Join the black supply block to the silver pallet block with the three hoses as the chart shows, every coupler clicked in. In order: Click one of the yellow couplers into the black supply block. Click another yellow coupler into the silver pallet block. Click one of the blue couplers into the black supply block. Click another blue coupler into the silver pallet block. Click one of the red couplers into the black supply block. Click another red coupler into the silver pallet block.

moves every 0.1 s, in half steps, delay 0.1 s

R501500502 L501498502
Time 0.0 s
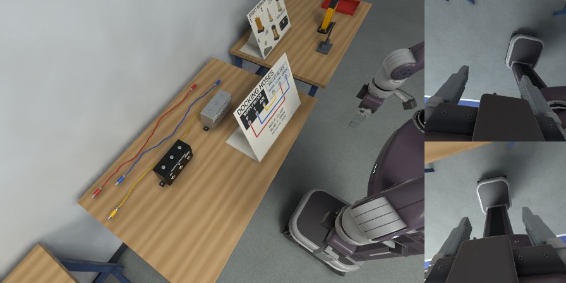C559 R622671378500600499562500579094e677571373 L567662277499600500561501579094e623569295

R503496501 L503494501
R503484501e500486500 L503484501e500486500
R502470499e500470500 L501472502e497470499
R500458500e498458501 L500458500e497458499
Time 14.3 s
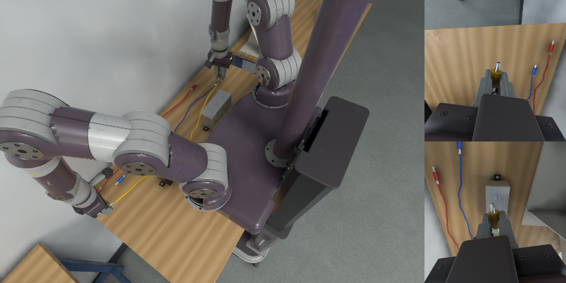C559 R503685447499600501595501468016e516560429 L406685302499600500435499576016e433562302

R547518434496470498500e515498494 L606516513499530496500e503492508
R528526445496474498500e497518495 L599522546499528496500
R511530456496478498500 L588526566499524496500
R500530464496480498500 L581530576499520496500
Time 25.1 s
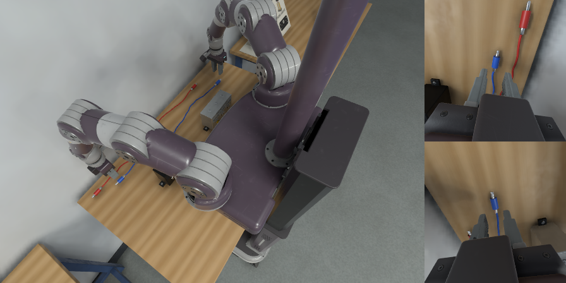C559 R494721496501600500579499438030e514610452 L381721350500600500421501561030e418605334

R495580493 L505576504501498502500
R498564497 L504564499
R501548497 L502548499
R502528499 L501530497
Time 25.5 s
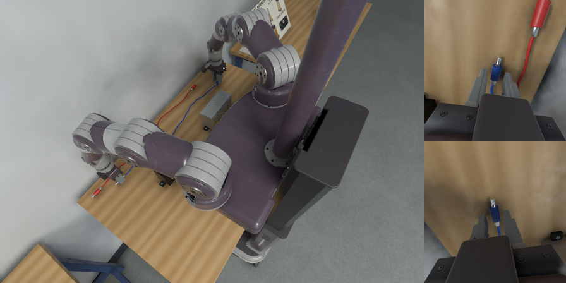C559 R493736495500600500579500439030e513626452 L381735351500600500420501560030e418620335

R501516497 L502516499
R500506500 L502506499
R501502497500500500500
hold
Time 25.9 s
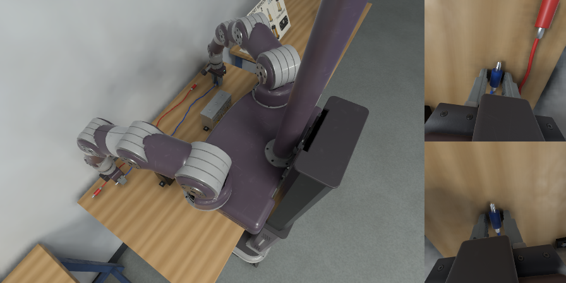C559 R493740495500600500579500439030e513631452 L381739351500600500420500560030e418624335

hold
hold
R502496499500500500470 L501498497500500500470
hold
hold
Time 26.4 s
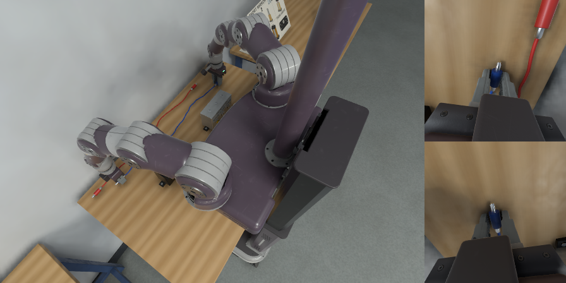C559 R493740495500600500579500439017e513631452 L381739351500600500420500560017e418624335

R501498497
R501494497 L502494499
R501476497 L502478499
R501450497 L503454501
R503420493 L506426498
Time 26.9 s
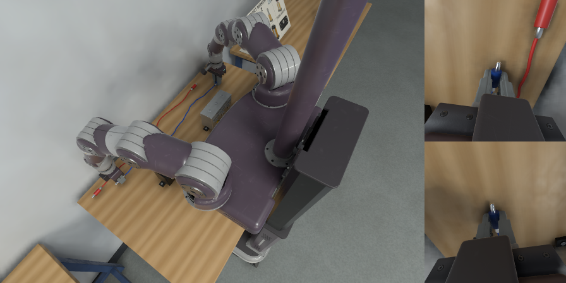C559 R493738495500600500579500439016e513629452 L381737351500600500420500560016e418623335

R505398489500498500500 L509404496
R514388481500496500500 L519394489499502498500
R524390474497492499500 L529394485499504498500
R532394469497488499500 L537396480501504497500
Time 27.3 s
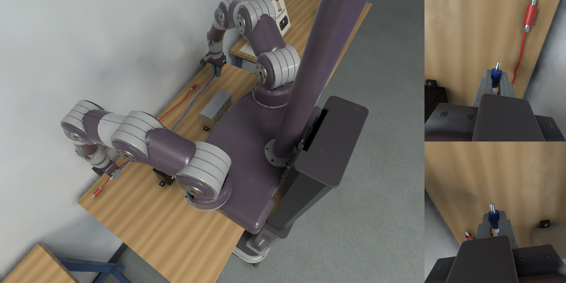C559 R495717493499600501580501441016e515603450 L384717350499600500421499561016e420598335

R537398465497486499500 L542398476501506497500
R542402462499484498500 L547402470499506498500
R545406460499484498500 L555408467499508498500
R552422452496482498500 L567422459499510498500
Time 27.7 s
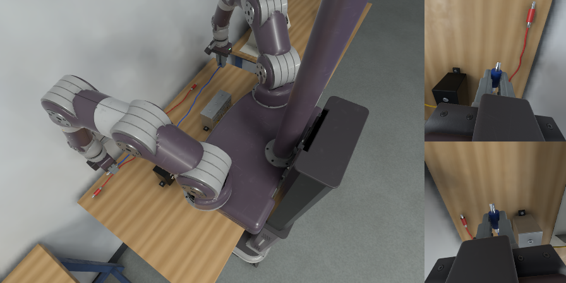C559 R502696487499600502586502450016e521582443 L392696346499600500424499564016e428577331

R558440446496480498500 L581438452498514497500
R561460444497478499500 L589460446498518497500
R563476443499478498500 L594478443501520497500
R564490442499480498500 L599490442501520497500
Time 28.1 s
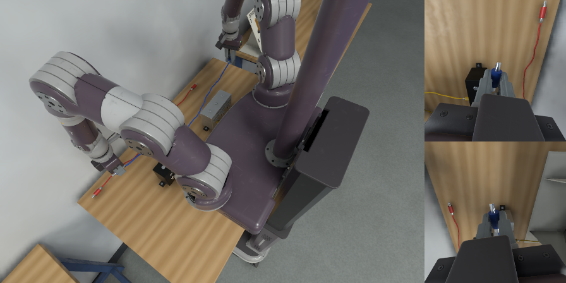C559 R512686478499600501592501461016e526573437 L407686338499600500430499571016e436566326

R562498441499478498500 L600496444499520498500
R557508437497476499500 L602506455498524497500
R547518434496474498500 L603518471498528497500
R528534430494470499500 L601532499499530496500e501520533
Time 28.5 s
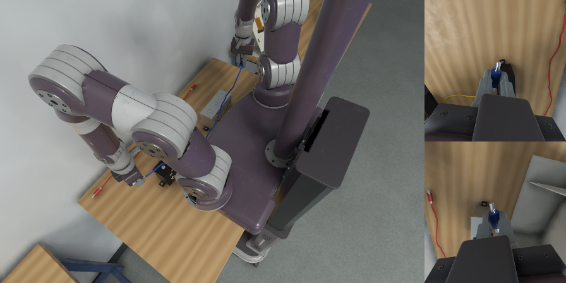C559 R526686465499600500598501478016e534567431 L430686327500600500444500583016e443561322

R507546432494468499500e498522497 L590542526498532494500e493538565
R487554439494468499500e483534504 L574552549497532495500e497552592
R474558445494470499500 L563560561497530495500
R471560447494468499500 L556560568497530495500
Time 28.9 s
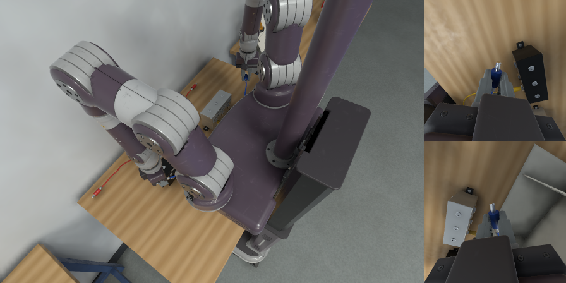C559 R528694453500600497600499498016e533571431 L446694332502600498461503592016e443567334

R471562450496468501500 L551560567499532496500
R475560452496466501500 L545558559499534496500
R478554457497464502500 L540554548501536497500
R482548466497464502500 L528550534501538497500
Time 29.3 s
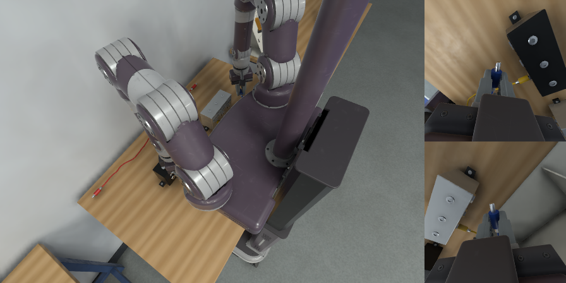C559 R522708443503600494598499521016e525581434 L457707346504600494483507598016e450580355

R488542475499462503500 L519544524503538498500
R490538482499462503500 L513540515503536498500
R493536483499464503500 L511538512503536498500
R493536486502464503500 L510536510503538498500
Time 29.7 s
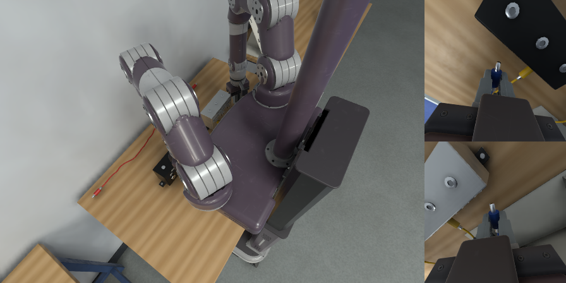C559 R519718437503600493587501550016e519592436 L462718353504600493513506599016e455593364

R494534487503462505500 L507536507504538499500
R496532491505464504500 L505534504507536500500
R498530494506464505500 L504530502508534502500
R501524497508468504500 L503524501508530502500
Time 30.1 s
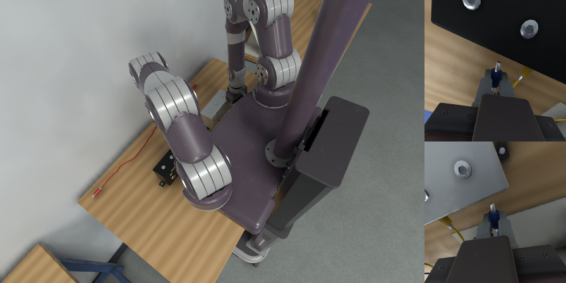C559 R518725436502600495573502568016e518598436 L463725355503600495537504593016e456599366

R501520497507474503500 L502520499507526503500
R499514498504482502500 L501516497504520502500
R499508498504488502500 L499510498504512502500
R502502499503494501500 L501504497503506501500
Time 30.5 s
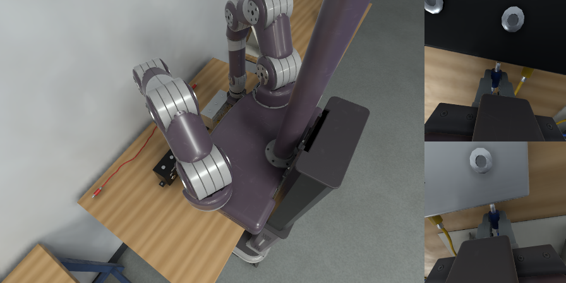C559 R518730435500600499558501581016e519603434 L463729355501600499554500584016e456604367

L501500497
R501498497
hold
hold
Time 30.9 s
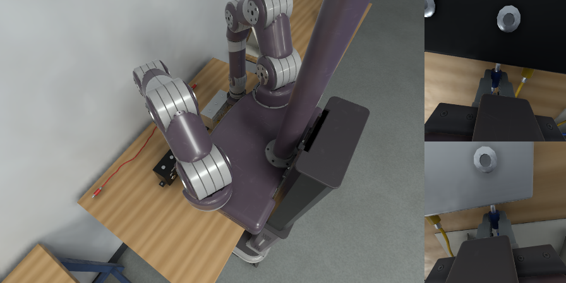C559 R518731435500600500556500583016e519603434 L463730355500600500556500583016e456605367

R500498507 L493498497
R501500516 L486498497498498501500
R497500514 L486500500
R494498509 L489500502
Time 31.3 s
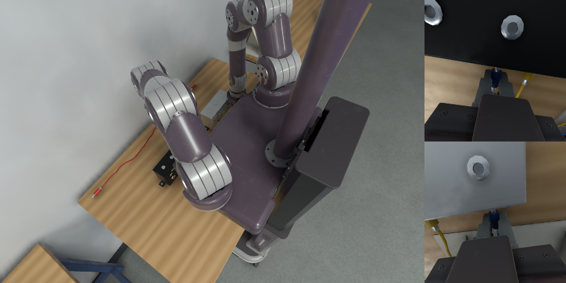C559 R518731438500600500556500583016e519603435 L461730355500600500556500583016e455604366

R492498503 L492498503
R492498503e491500511 L492498503
R492498503e489500512 L491498504
R491498504e491500508 L491500504
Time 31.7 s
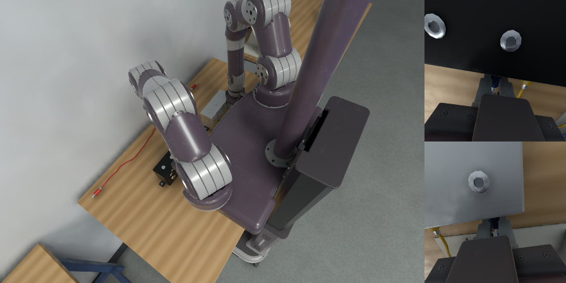C559 R516731439500600500556500583016e518604436 L459730356500600499555501583016e454604366

R491498504e493500505 L491500504
R488498508 L491498504
R490500507501498502500
R490500507
